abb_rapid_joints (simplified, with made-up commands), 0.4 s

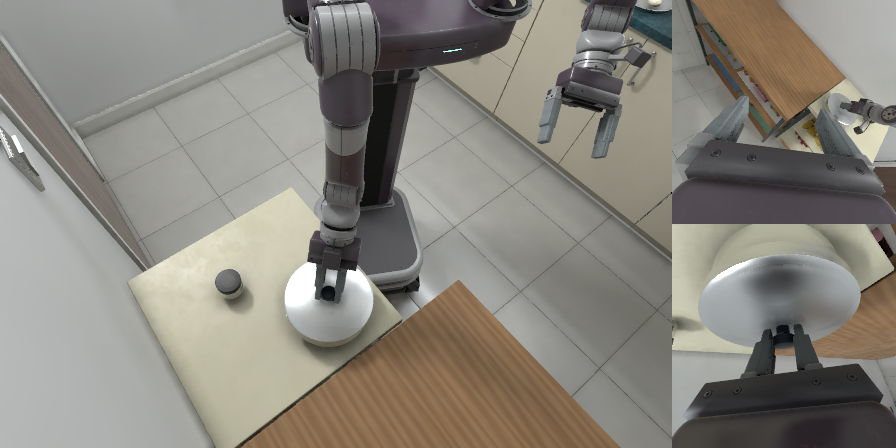R joints 0 55 39 83 22 -34 -2, 519 -237 74, 56 -21 -80, 35 94 0, 29. L joints 32 -7 63 116 -63 -54 -159, 406 216 317, 76 -37 -53, -32 -93 18, 94. Torso joints 907. Base. Camera 846 -286 889, -51 9 -86, 16 99 1
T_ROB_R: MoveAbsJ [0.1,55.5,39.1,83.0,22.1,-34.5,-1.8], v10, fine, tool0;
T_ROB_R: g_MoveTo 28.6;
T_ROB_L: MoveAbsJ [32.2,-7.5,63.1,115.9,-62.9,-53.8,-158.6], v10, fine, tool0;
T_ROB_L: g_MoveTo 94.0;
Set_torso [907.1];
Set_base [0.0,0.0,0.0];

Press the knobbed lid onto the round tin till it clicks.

T_ROB_R: MoveAbsJ [0.0,55.3,39.0,83.2,22.3,-34.2,-2.0], v10, fine, tool0;
T_ROB_R: g_MoveTo 44.6;
T_ROB_L: MoveAbsJ [32.4,-7.5,63.2,115.9,-62.9,-53.9,-158.8], v10, fine, tool0;
Set_base [-0.2,-0.1,0.0];
